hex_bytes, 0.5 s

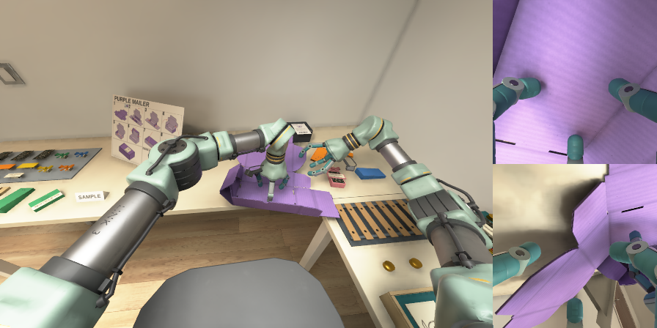R 252 433 507, -70 71 10, -65 -56 -52, 75, tips 0 -46 146, 40 23 147, -39 22 147. L 90 478 411, 0 100 0, -77 0 64, 74, tips 0 45 147, 39 -22 147, -39 -22 146. Base. Head -7 40. Camera 514, 0 65 76, 100 0 0

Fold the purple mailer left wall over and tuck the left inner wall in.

80280B7FE8008008007A480080080080080080080080080085684D91080780479B7A5800800800800800800800800800800800800800800
